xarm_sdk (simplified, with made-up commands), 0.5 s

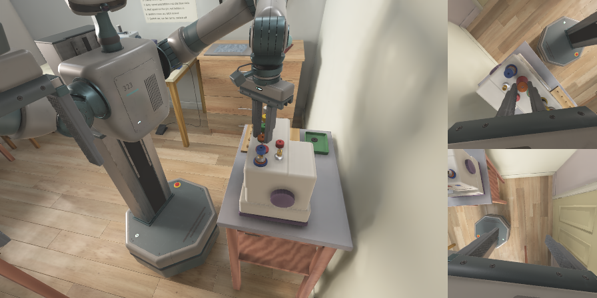R 404 -447 472, 0 0 -100, 0 -100 0, 128. L 570 -26 306, 0 0 -100, -94 35 0, 29. Base. Camera 710 -507 693, -37 66 -66, 90 43 -7
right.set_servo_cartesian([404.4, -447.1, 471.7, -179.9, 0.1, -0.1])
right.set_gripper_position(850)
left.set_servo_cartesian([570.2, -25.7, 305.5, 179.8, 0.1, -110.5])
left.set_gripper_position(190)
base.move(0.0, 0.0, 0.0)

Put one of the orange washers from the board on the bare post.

left.set_servo_cartesian([570.7, -26.0, 299.5, 179.8, 0.2, -110.5])
left.set_gripper_position(152)
base.move(0.0, -0.1, 0.0)
